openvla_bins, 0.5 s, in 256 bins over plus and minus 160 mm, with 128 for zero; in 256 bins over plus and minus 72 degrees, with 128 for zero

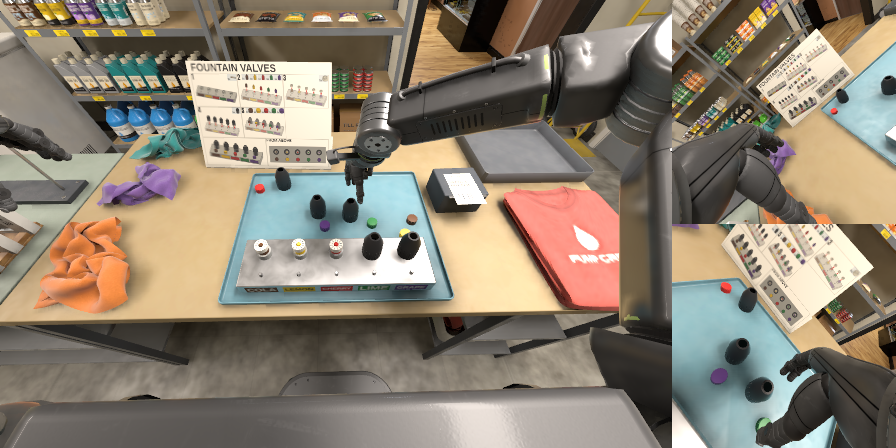R 45 -81 554, 4 75 66, -19 -64 75, 65, tips 12 0 105, 20 78 106, 6 78 105, -8 34 55, -18 33 50. L -409 -64 323, 0 60 80, 3 80 -60, 81, tips 13 10 103, 18 -89 104, 3 -89 105, -11 -90 102, -24 -88 86. Base. Head -1 53. Camera 528, 0 -60 -80

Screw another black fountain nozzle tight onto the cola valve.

125 135 150 129 121 119 205 128 128 128 128 128 128 128 128 128 128 128 128 128 128 129 128 128 128 128 128 128 255 128 128 128 128 128 128 128 128 128 128 128 128 128 128 128 128 128 128 128 128
